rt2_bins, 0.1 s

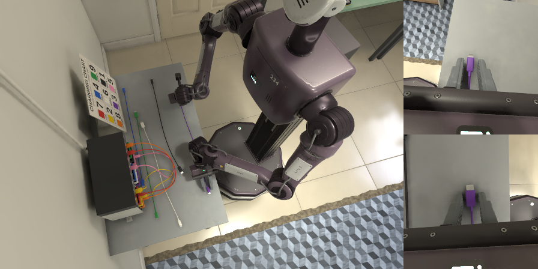R 296 -323 15, -9 -46 -88, -98 18 0, 25. L 389 139 16, 13 70 -71, 98 -19 0, 21. Base. Camera 566 312 1255, -21 -30 -93, -88 48 4

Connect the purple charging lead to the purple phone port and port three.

0 128 128 128 128 128 128 255 128 128 128 128 128 128 255 128 128 128
